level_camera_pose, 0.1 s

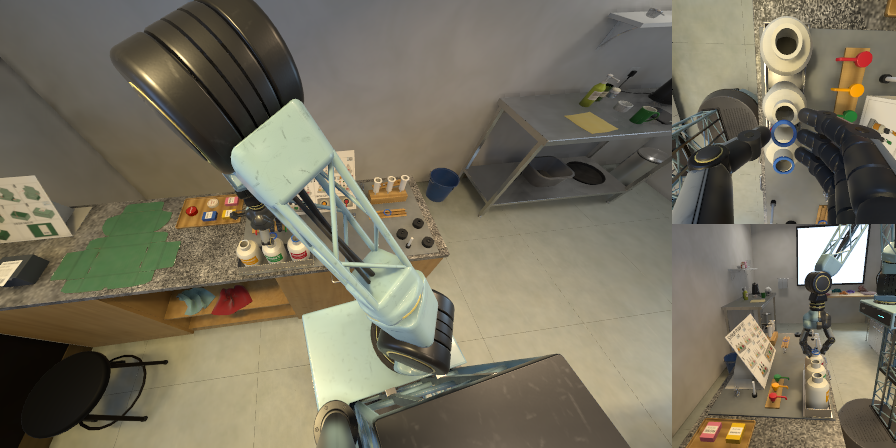R -253 734 474, 1 100 0, -10 0 99, 34, tips 0 -30 176, 30 27 178, 0 28 178, -30 27 178. Base. Camera 940, 0 81 58, 100 0 0
R437684369501600500490500599034t500500500i500500500m500500500r500500500 B500500500

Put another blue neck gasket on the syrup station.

R436684369501600500490500599032m500500501
